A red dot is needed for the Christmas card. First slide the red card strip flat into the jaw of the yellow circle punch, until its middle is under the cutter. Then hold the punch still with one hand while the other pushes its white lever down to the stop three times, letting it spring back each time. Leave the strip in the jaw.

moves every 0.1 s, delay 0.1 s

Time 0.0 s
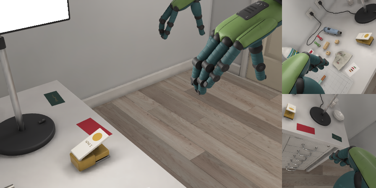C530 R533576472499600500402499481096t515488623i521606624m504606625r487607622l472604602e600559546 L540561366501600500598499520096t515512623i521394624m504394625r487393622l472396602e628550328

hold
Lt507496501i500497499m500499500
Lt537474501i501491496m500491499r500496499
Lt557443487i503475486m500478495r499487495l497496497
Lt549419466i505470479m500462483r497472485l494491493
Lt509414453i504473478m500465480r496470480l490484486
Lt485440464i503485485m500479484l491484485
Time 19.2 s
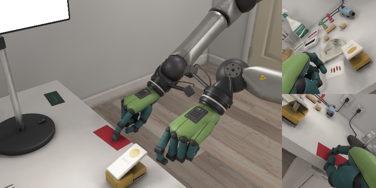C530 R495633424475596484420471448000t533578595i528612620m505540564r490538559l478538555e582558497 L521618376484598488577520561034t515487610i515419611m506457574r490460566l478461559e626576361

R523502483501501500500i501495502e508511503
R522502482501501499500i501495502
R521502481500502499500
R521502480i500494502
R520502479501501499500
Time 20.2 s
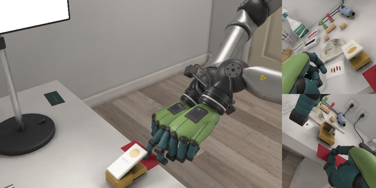C530 R516633404474595485417470453000t533578595i528610621m505540564r490538559l478538555e591570493 L521618376484598487577520561034t515487610i515419611m506457574r490460566l478461559e626576361

R511503488e501500492
R508502492i502495502
R504499496i502495502
R503496498i501495502
R501493499i501497501
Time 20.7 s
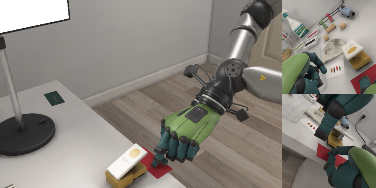C530 R520633399474595485416470454000t533578595i529610622m505540564r490538559l478538555e593571490 L521618376484598488577520561034t515487610i515419611m506457574r490460566l478461559e626576361

R500491500i500497501 L500501501
R498494505498497498500i499502499 L498505503e497498501
R496498511496493497500i499503498 L495510506
R493501518494490497500 L493512508
R492502521492488496500i500502499 L493513509
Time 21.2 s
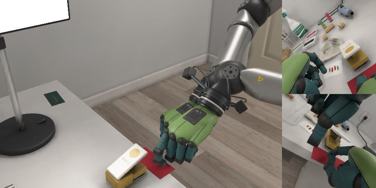C530 R520630400477596482418471451000t533578595i529608622m505540564r490538559l478538555e591569495 L520620378484598487577520561034t515487610i515419611m506457574r490460566l478461559e625576362

R493503522491487495500 L494513508
R493503521491487495500 L494513507
R494503518493490496500 L495510506
R493502515495493498500 L496508505
R496501510497496499500
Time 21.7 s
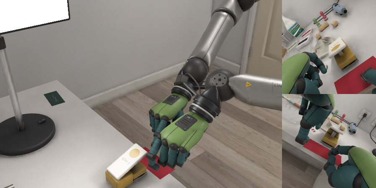C530 R517632410489593465428468438000t533578595i529610621m505540564r490538559l478538555e582558505 L517627382485598487577520561034t515487610i515419611m506457574r490460566l478461559e623576368

R498500504499499499500
L500500500
hold
R500500500
hold
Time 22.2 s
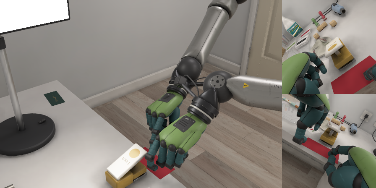C530 R516632413492592462430467436000t533578595i529610621m505540564r490538559l478538555e580553505 L517628383484598487577520561034t515487610i515419611m506457574r490460566l478461559e622576369

R500501500 L500501500501500500500
R500504500 L500503500501499500500
R500506500 L500505500501498499500
R500505500 L500505501
R500503500 L499504501501499499500
R500502499 L500504500
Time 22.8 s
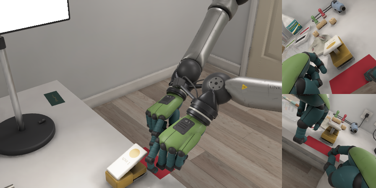C530 R516634413492592462430467436000t533578595i529610621m505540564r490538559l478538555e580553504 L517629383485598489576518562034t515487610i515419611m506457574r490460566l478461559e622576370

L500503500
hold
hold
hold
R500501500
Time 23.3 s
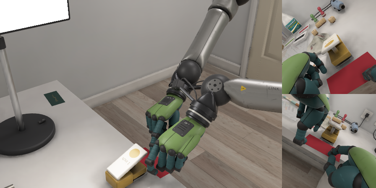C530 R516634412492592462430467436000t533578595i529610621m505540564r490538559l478538555e580554503 L517631383486598489576518563034t515487610i515419611m506457574r490460566l478461559e621576371

hold
R501501500
hold
hold
hold
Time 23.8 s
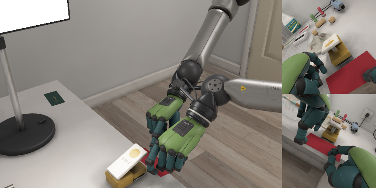C530 R516635412492592462430467436000t533578595i529610621m505540564r490538559l478538555e580554503 L517631383486598489576518563034t515487610i515419611m506457574r490460566l478461559e621576371

L500503500497499502500
L501505501495498504500
L501507502496499504500
L500506500
L499506499
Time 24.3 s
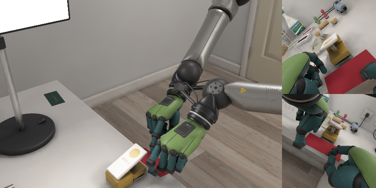C530 R516635412492592462430467436000t533578595i529610621m505540564r490538559l478538555e580554503 L517633383482597484574524563034t515487610i515419611m506457574r490460566l478461559e622576372

L499504500
L499502500
L499501499
hold
hold
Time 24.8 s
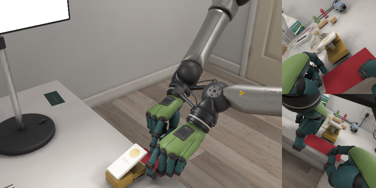C530 R516635412492592462430467436000t533578595i529610621m505540564r490538559l478538555e580554503 L516634383482597484574524563034t515487610i515419611m506457574r490460566l478461559e622576373

Lt501497497i500503496
Lt502492496i501509496
Lt502489497i502512498
Lt501489499i501511500
L500501500t500500499i500502499
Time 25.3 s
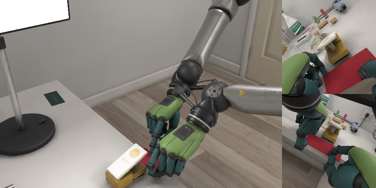C530 R516635412492592462430467436000t533578595i529610621m505540564r490538559l478538555e580554503 L516634383482597484574524563026t516482607i516425609m506457574r490460566l478461559e622576373

Lt500499499i500502497m500500498r500499498l501500498
Lt500498499i501504497m500500497r500500497
Lm500500497r500500497l501500497
Lm500500497r500500497
hold
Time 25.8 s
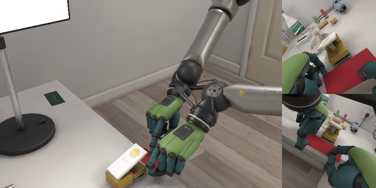C530 R516635412492592462430467436000t533578595i529610621m505540564r490538559l478538555e580554503 L516634383482597484574524563025t516481606i516425607m506456570r490460562l479461556e622576373

Lm500500498r500499498l500499499
R499500501
R500497504
R500493508 L501501500500500499500
R497491512 L500499499502500497500
R493491513 L498496499504500495500
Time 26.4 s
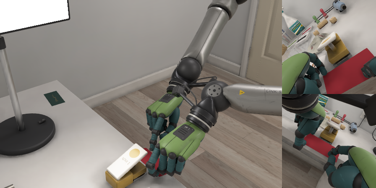C530 R516633415492592462430467436000t533578595i529610621m505540564r490538559l478538555e580553506 L516634383483597484574523563025t516481606i516425607m506456568r490459561l479460555e621576373

R492492511 L498494499505500495500
R492493508 L499494500504500495500
R494495504 L499497498504499495500
L498499498504499495500
L498500497504499495500
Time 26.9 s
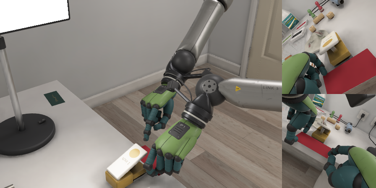C530 R512629419492592462430467436000t533578595i529610621m505540564r490538559l478538555e577547508 L516632382492599493575511565025t516481607i516425607m506456568r490459561l479460555e619574373

L498500497504499495500
L498501498504499495500
L498501499503499496500
L499500499502499498500
hold
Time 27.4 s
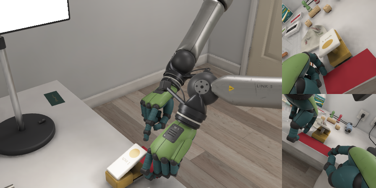C530 R512629419492592462430467436000t533578595i529610621m505540564r490538559l478538555e577547508 L515632382501600499575500567025t516481607i516425607m506456568r490459561l479460555e615571374

hold
L500500500
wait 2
L500501500501500500500
L499501499
hold
L498500499
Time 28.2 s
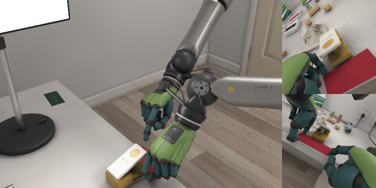C530 R512629419492592462430467436000t533578595i529610621m505540564r490538559l478538555e577547508 L515633381501600500574499567025t516481607i516425607m506456568r490459561l479460555e615570374

L498500498
L497499498
L497499498
hold
L499500499
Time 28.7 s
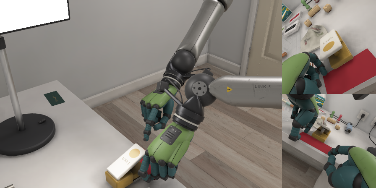C530 R512629419492592462430467436000t533578595i529610621m505540564r490538559l478538555e577547508 L514633381501600501574499567025t516481607i516425607m506456568r490459561l479460555e614569374

hold
hold
L498500498
L495500495
L493500494
